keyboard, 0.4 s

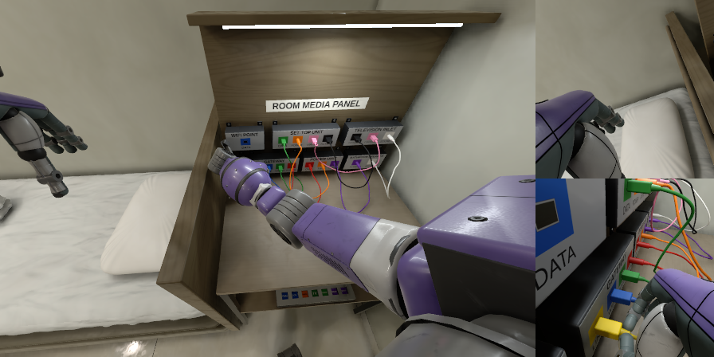R -44 518 529, -5 87 48, 100 2 7, 0, tips 17 37 106, 19 55 107, 7 44 68, -10 41 60. L -321 189 217, 0 100 0, 45 0 -89, 96, tips 15 12 123, 21 -106 124, 4 -106 125, -13 -107 122. Base. Head -27 46. Camera 1377, 0 72 70, 100 0 0

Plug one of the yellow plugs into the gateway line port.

R> a1 f1 s6 z7 thumb 0 -7 2 index -1 10 2 middle 1 -1 4 ring 0 -1 5
